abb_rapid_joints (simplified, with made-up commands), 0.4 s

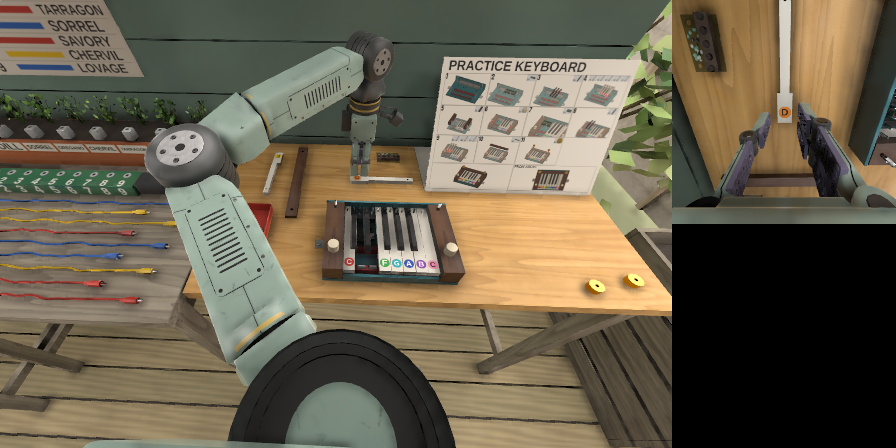R joints -42 99 82 89 81 98 42, 775 -34 58, 0 0 -100, -100 1 0, 35. Torso joints 572. Base. Camera 231 3 495, 62 3 -78, 4 -100 0
MoveAbsJ [-41.6,98.7,82.2,89.1,81.4,98.1,41.9], v10, fine, tool0;
g_MoveTo 34.7;
Set_torso [572.2];
Set_base [0.0,0.0,0.0];

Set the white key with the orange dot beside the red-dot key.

MoveAbsJ [-41.9,97.8,82.9,90.1,82.2,97.1,41.4], v30, fine, tool0;
Set_base [0.0,-0.2,0.0];
